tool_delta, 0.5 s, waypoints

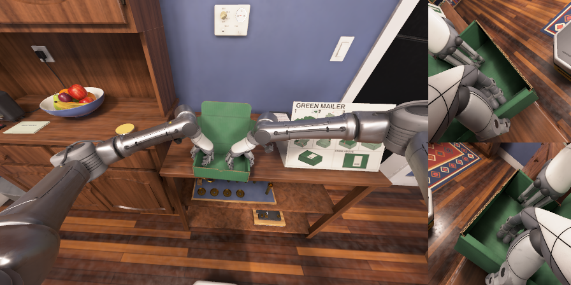R 124 539 446, 19 98 -1, -98 19 8, 67, tips 12 10 134, 24 94 135, 6 92 135, -12 91 131. L -68 529 470, -30 95 9, -94 -31 15, 26, tips 15 -30 134, 25 -72 135, 7 -73 134, -11 -69 131. Base. Camera 1366, 0 66 75, 100 0 0

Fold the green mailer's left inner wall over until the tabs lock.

R502498516506500498481t500504500i500495500m500499500r500498500 L497499512504505497484t501482495i499507498m500504499r500500500 B500500500
